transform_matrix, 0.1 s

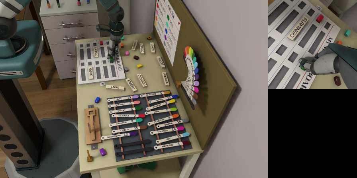R 468 153 833, -5 -60 -80, 6 80 -60, 0, tips 49 51 116, 20 45 119, 5 40 64. Base. Camera 444 -781 1633, 9 66 -75, 99 -12 2
matrix: -0.997 0.061 -0.046 0.468 0.077 0.796 -0.600 0.153 0.000 -0.602 -0.799 0.833; gripper: 0.000; thumb: 0.049 0.051 0.116; index: 0.020 0.045 0.119; middle: 0.005 0.040 0.064
base: 0.000 0.000 0.000

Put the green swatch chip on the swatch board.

matrix: -0.997 0.060 -0.047 0.468 0.076 0.795 -0.602 0.153 0.001 -0.603 -0.797 0.829; thumb: 0.043 0.051 0.118; index: 0.021 0.046 0.120
